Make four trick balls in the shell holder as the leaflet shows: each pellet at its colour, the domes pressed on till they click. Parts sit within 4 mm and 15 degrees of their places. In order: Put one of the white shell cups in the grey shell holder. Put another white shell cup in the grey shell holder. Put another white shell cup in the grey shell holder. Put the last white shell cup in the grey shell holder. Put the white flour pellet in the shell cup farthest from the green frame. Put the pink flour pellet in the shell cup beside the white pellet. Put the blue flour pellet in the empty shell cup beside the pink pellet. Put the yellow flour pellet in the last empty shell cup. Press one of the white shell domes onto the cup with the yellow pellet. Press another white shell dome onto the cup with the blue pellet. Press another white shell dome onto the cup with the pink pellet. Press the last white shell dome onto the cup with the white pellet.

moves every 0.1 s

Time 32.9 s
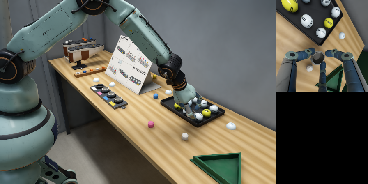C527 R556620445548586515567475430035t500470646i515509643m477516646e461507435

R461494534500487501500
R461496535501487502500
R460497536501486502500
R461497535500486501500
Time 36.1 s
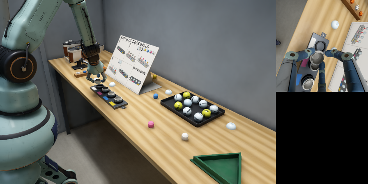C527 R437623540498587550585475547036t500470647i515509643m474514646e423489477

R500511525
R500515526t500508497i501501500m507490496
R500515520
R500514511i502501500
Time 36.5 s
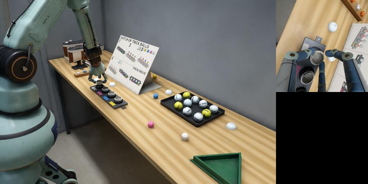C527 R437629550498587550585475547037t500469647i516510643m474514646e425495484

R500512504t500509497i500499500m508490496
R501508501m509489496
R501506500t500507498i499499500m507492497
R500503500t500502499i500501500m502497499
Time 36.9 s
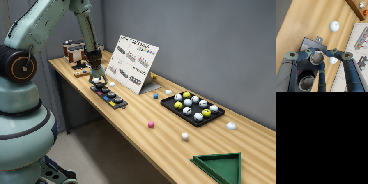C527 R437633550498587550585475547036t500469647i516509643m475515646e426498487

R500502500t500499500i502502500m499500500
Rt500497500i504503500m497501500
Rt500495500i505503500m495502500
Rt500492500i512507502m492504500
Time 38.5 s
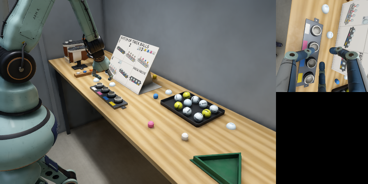C527 R451613527508586550594477525046t500469647i527516646m473516646e422482465

R535499459500512500500t500501500i499499500m502499500
R537503461499512500500t500503499i497498499m503498499
R539505462499512500500t500499501i501501501m499501501
R539505462499512500500t500499501i501500501m500500501
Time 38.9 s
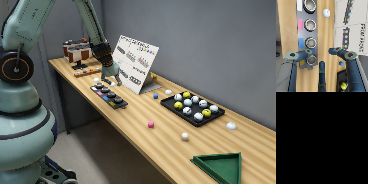C527 R465614512515586548597477510042t500471646i525514646m475515646e427482458

R538505462499512500500
R538505461500513500500
R537505461500513500500
R536504461499513499500
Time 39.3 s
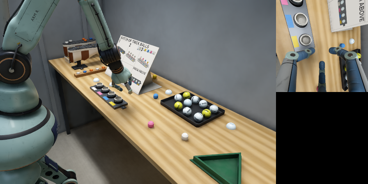C527 R484617492524586544597478490045t500469647i527515647m474515647e434484451

R536504460499513499500
R536504460499513499500
R536505460499513500500
R536505460499513500500
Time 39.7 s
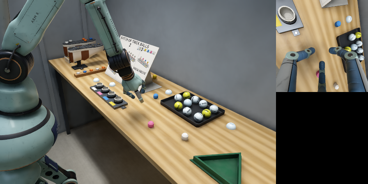C527 R499619475532587538593478472045t500469647i527515647m474515647e440486445

R535506460499512499500
R535506460499512499500
R535507460499512500500
R534507460499513500500
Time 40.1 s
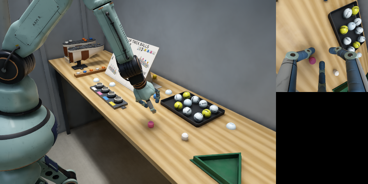C527 R514622457538587531587478456045t500469647i527515647m474515647e447491438

R534508459499513499500
R534508459499513499500
R534508459499512500500
R534508459499512499500
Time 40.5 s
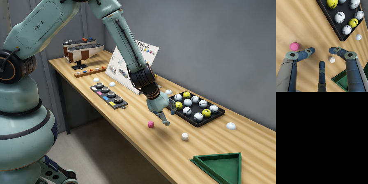C527 R529626439543587523577477441045t500469647i527515647m474515647e453497431

R532508461499512499500
R526507467499511499500
R520505475499508499500
R512503487499504499500
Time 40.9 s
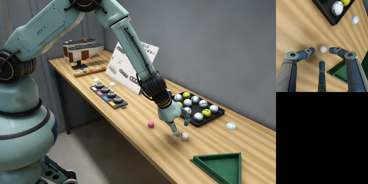C527 R539629426547587516568476431045t500469647i527515647m474515647e459504426

hold
R500500500
hold
R501501500
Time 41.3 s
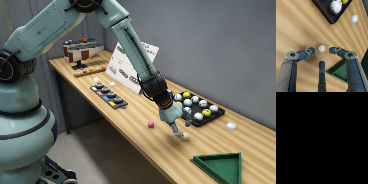C527 R539629425547587515568475431045t500469647i527515647m474515647e459504425

R508505503
R515510505
R517513505
R515513504500501500500
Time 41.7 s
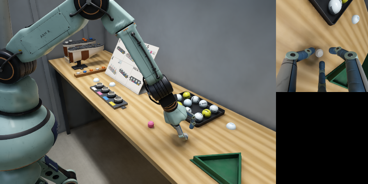C527 R545634427547587515568475431045t500469647i527515647m474515647e463509426

R510511503
R505508502t500506500i494497500m505497500
R501505501i491495500
R501503500t500507500i495498500m505497500
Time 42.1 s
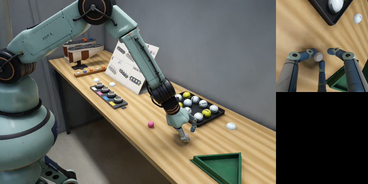C527 R547637428547587515567475430036t500474647i522513647m477513647e465513426

Rt500506500i495497500m505497500
Rt500504499i497498499m504498499
Rt500506497i492496496m508495496
hold
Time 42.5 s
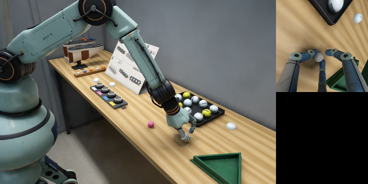C527 R547637428547587515567475430025t500478647i515509645m482513646e465513426

R500499500t500507498i494497498m507493497
R499493500
R498485502500499500500
R491479511500496500500m505492497
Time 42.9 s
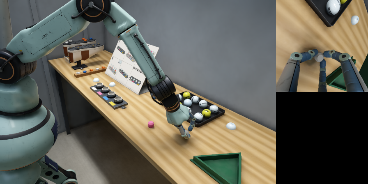C527 R547633429547587516568475431021t500479647i511507644m482513647e464511426

R481479522500493501500
R473482531501490501500t500505497i501500500m504492497
R468487537501488500500t500505498
R465490541501487500500i502501501
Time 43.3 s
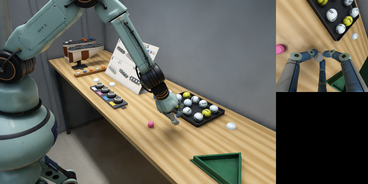C527 R535625443544587523578476442022t500478647i512507644m482512647e457501431

R464492541500487501500t500506498i500500501m505492497
R463493540500487501500i499500500
R463494540501486500500
R463495540501486500500
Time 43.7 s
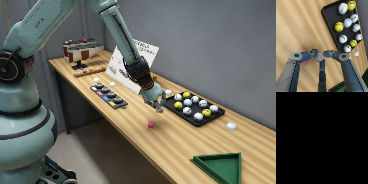C527 R521622458540587530587476457022t500478647i511507644m482512647e450494438

R463495541500486500500
R463495540500487501500
R462496539501487501500
R462497539501487500500
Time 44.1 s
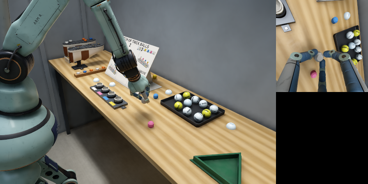C527 R505620476533587538594476475022t500478647i511507644m482512647e443489445

R462498538501487500500
R461498539501486500500
R461498538500486501500
R461498538500487501500
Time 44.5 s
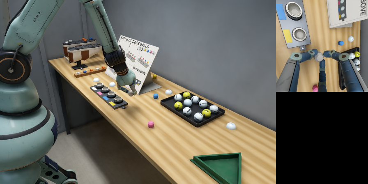C527 R488619493525587544597475494022t500478647i511507644m482512647e437486451

R461499538501487500500
R461499538501486500500
R461499537500486501500
R460500537500487501500
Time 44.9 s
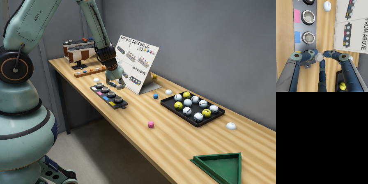C527 R468618512514587548596476515022t500478647i511507644m482512647e432485458

R459500537500487501500
R460501537500486500500m504491497
R460501537501486500500
R460501536501487500500
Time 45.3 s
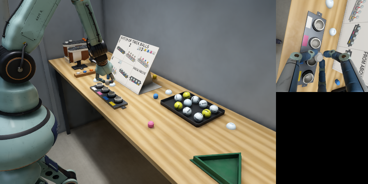C527 R451619528505587550591475534022t500478647i511507644m481511647e427485467

R461501534500487500500
R467501529500489500500
R475501522501492500500
R486501512501495500500
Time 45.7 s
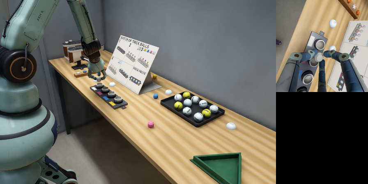C527 R439619539499587550585475546022t500478647i511507644m481511647e422486474

hold
R500500500
hold
R500501502
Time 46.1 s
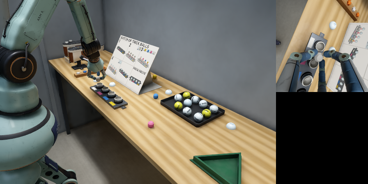C527 R437619540498587550584475547022t500478647i511507644m481511647e422486474

R499506512
R498512521
R498516522
R498516517
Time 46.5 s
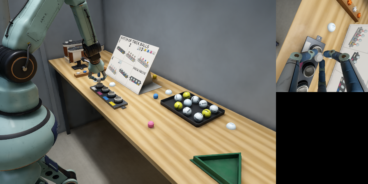C527 R437625548498587550585475547022t500478647i511507644m481511647e423491480

R499514510
R500512504
R500509501
R500507500t500505498m504494498
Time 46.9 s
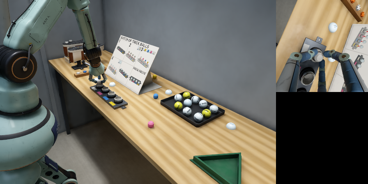C527 R436629549498587550584475547022t500478647i511507644m481511647e425495485

Rt500502499m501498499
R500500500t500499500i501501500m499500500
Rt500497500i503502500m497501500
Rt500495500i505503501m496502500
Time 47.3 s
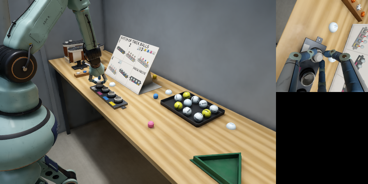C527 R436630549498587550584475547026t500476647i512507644m479512647e425496485

Rt500491500i511506502m493504500
Rt500494500i511506502m496503500
Rt500498500i509505502
R500498500i505503501
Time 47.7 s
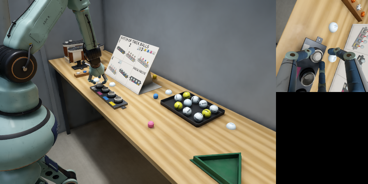C527 R436630549498587550584475547043t500469647i523514646m474515647e425496485

R500491500i503501501
R501483498500501500500
R509479488500504501500
R518479476500507502500
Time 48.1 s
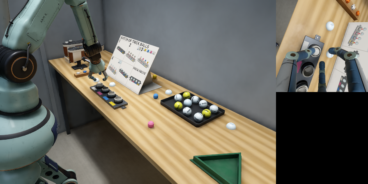C527 R439622546499586550587475544044t500470647i526515647m474515647e423491480

R526486465500511502500
R531494459500514502500
R533499456500515501500
R533500455499515501500
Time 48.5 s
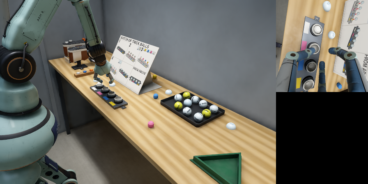C527 R452620528507586550594478525044t500470647i526515647m474515647e426486470

R532501455499515501500
R532502454500515500500
R532503454500516500500
R532504454499516500500
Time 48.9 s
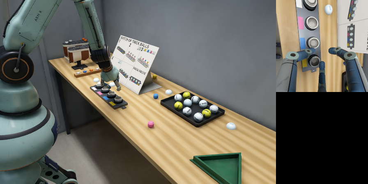C527 R466621508517586547598479503044t500470647i526515647m474515647e431485460

R531504454499515499500
R530505454499516499500
R530505453499516499500
R530506453499516499500
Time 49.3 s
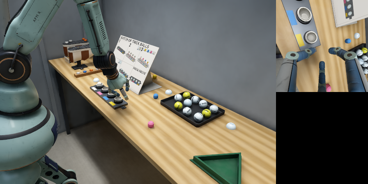C527 R478623490527586543596478483044t500470647i526515647m474515647e436485452

R530506453499516499500
R530506453498516499500
R530506454498516499500
R530506454498516499500
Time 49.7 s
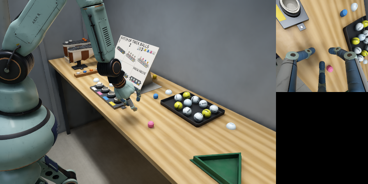C527 R490625470537587534590477462044t500470647i526515647m474515647e442488444

R530507454498516499500
R528507455499516499500
R524505462499513499500
R518504472499510500500
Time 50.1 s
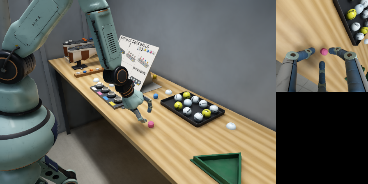C527 R503628449544587523578476442044t500470647i526515647m474515647e447491437

R510502485499506500500
hold
hold
R500500500
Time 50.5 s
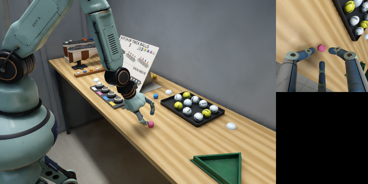C527 R505629446545587521576476440044t500470647i526514647m474515647e448492435

R502501500
R508506504
R515511507
R517514508
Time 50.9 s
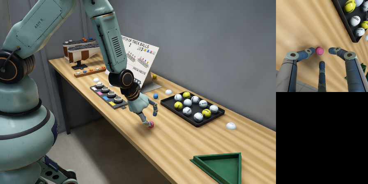C527 R509632448545587521576476440044t500470647i526514647m474515647e451495436

R514514507
R509512504
R504508502t500506500i495497500m505497500
R501505501
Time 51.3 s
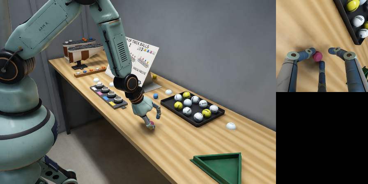C527 R512637450545587521576476440039t500473647i524513647m476514647e455500437

R500503500t500506500i495497500m505497500
R500502500t500506500i495497500m505497500
Rt500503499i497499499m503498499
Rt500506498i494497497m507496497
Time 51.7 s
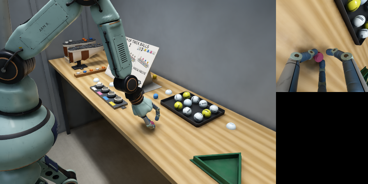C527 R512637450545587521576475440029t500478647i518511646m480513647e456500437

Rt500506497i494497497m507495496
R500499500t500507498i494496498m507494497
R500493500t500506498i496498499
R499485501500499500500
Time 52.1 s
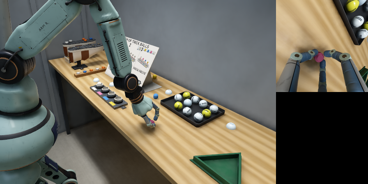C527 R512635450545587521576475440022t500479647i512507644m482513646e455499437

R493478508500497500500m505492497
R485476517500493500500
R477480527500489500500
R471486534500486500500
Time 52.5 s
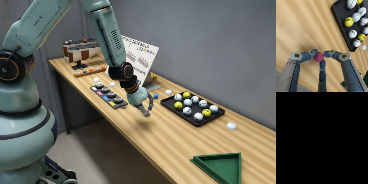C527 R505626459542587526583475450022t500479647i512507644m481513646e447491440

R469490537500485500500
R468492538500484500500
R467493539501484501500
R467495538501484501500
